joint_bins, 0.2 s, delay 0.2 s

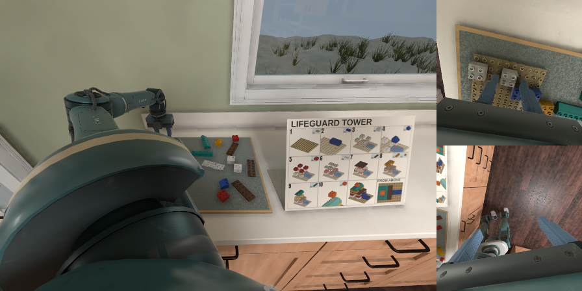R joints -16 143 44 84 -39 107 -149, 384 -272 465, 0 0 -100, 0 -100 0, 110. L joints 87 101 -103 57 -81 76 12, 205 757 54, 0 0 -100, 83 -56 0, 42. Torso joints 456. Base. Head 57 37. Camera 76 73 498, 43 67 -60, 84 -54 0

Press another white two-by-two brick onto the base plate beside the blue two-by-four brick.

128 127 128 130 128 127 128 255 136 129 124 159 119 128 156 111 130 128 128 128 128 128
